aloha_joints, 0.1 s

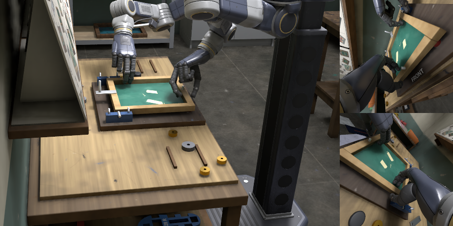R joints 18 61 -63 79 81 -70 -44, 506 55 63, 10 13 -99, -1 99 13, 30, tips 15 24 124, 24 69 126, 6 69 126, -10 41 65, -22 39 58. L joints 19 104 -122 138 52 -106 113, 340 200 68, 9 54 -84, -99 1 -11, 31, tips 14 -24 125, 24 -70 126, 6 -69 125, -10 -40 64, -22 -40 58. Torso joints 506. Base. Camera 730 1577 727, -21 -86 -46, -98 21 5
[0.325, 1.823, -2.124, 2.407, 0.913, -1.852, 1.970, 0.32, 0.014, -0.024, 0.125, 0.024, -0.070, 0.126, 0.006, -0.069, 0.125, -0.010, -0.040, 0.064, -0.022, -0.040, 0.058, 0.314, 1.070, -1.098, 1.377, 1.405, -1.225, -0.776, 0.31, 0.015, 0.024, 0.124, 0.024, 0.069, 0.126, 0.006, 0.069, 0.126, -0.010, 0.041, 0.065, -0.022, 0.039, 0.058, 0.506, 0.000, 0.000, 0.000]

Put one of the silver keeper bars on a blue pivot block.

[0.355, 1.872, -2.040, 2.428, 0.977, -1.859, 1.929, 0.32, 0.015, -0.023, 0.124, 0.024, -0.070, 0.125, 0.006, -0.070, 0.126, -0.010, -0.040, 0.066, -0.022, -0.040, 0.059, 0.309, 1.100, -1.078, 1.385, 1.418, -1.250, -0.752, 0.31, 0.015, 0.024, 0.124, 0.024, 0.069, 0.126, 0.007, 0.069, 0.126, -0.010, 0.041, 0.065, -0.021, 0.040, 0.059, 0.506, 0.000, 0.000, 0.000]
